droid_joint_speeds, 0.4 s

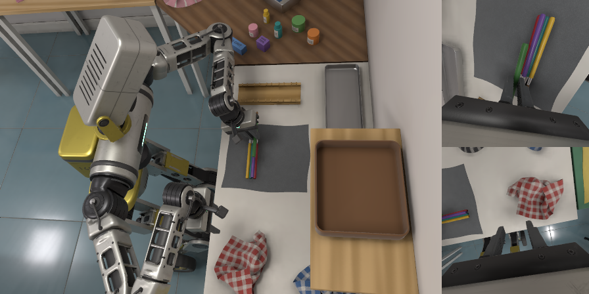R joints 99 64 -82 143 91 -94 80, 316 -201 162, 26 0 -97, 0 -100 0, 45. L joints 71 42 -79 130 56 -95 -7, 393 122 67, 37 0 -93, -93 0 -37, 10. Torso joints 326. Base. Camera 549 -502 1222, -20 44 -88, 98 10 -17

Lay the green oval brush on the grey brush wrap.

[0.00, 0.00, 0.00, 0.00, 0.00, 0.00, 0.00, 0.59, -0.08, -0.41, -0.23, -0.02, -0.34, -0.11, 0.35, 0.93, 0.000, 0.000, 0.000, 0.000]
